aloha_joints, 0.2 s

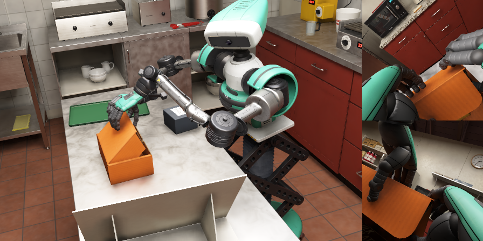R joints 71 60 -70 123 -12 -32 94, 584 -72 140, 67 45 -59, 58 17 79, 47, tips 14 17 124, 21 84 126, 4 73 126, -12 74 122, -28 75 109. L joints 92 24 -65 99 46 -92 58, 582 13 154, 11 0 -99, -99 9 -11, 57, tips 15 -10 124, 21 -82 126, 4 -82 125, -12 -78 122, -28 -80 109. Torso joints 202. Base. Camera 875 1300 842, -33 -82 -47, -91 40 -6
[1.609, 0.424, -1.128, 1.724, 0.811, -1.611, 1.008, 0.59, 0.015, -0.010, 0.124, 0.021, -0.082, 0.126, 0.004, -0.082, 0.125, -0.012, -0.078, 0.122, -0.028, -0.080, 0.109, 1.235, 1.055, -1.225, 2.154, -0.204, -0.565, 1.645, 0.49, 0.014, 0.017, 0.124, 0.021, 0.084, 0.126, 0.004, 0.073, 0.126, -0.012, 0.074, 0.122, -0.028, 0.075, 0.109, 0.202, 0.000, 0.000, 0.000]

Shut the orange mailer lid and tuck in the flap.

[1.607, 0.426, -1.130, 1.725, 0.809, -1.609, 1.009, 0.43, 0.015, -0.017, 0.124, 0.021, -0.079, 0.126, 0.004, -0.079, 0.125, -0.012, -0.077, 0.122, -0.028, -0.079, 0.109, 1.269, 1.144, -1.222, 2.179, -0.102, -0.524, 1.619, 0.52, 0.014, 0.015, 0.124, 0.021, 0.086, 0.126, 0.004, 0.074, 0.126, -0.012, 0.076, 0.122, -0.028, 0.077, 0.109, 0.202, 0.000, 0.000, 0.000]
